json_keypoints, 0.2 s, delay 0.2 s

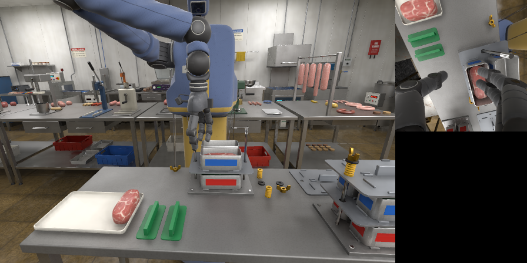R 594 67 229, 0 0 -100, -97 24 0, 65, tips 0 -42 177, 15 46 178, -15 46 178. Base. Camera 1257 167 485, -94 -15 -31, -15 99 -2
{"arm": {"points": [594.2, 67.4, 349.4, 635.1, 56.9, 229.3, 552.5, 76.9, 229.5], "thumb": [0.0, -41.7, 176.6], "index": [15.2, 45.7, 178.1], "middle": [-15.2, 45.8, 178.1]}, "base": [0.0, 0.0, 0.000]}

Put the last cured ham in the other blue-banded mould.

{"arm": {"points": [631.2, 11.7, 337.5, 665.3, -10.1, 217.4, 595.1, 31.7, 217.6], "thumb": [0.0, -42.7, 176.6], "index": [15.2, 41.3, 177.9], "middle": [-15.2, 41.5, 177.9]}, "base": [0.0, 0.0, -0.001]}
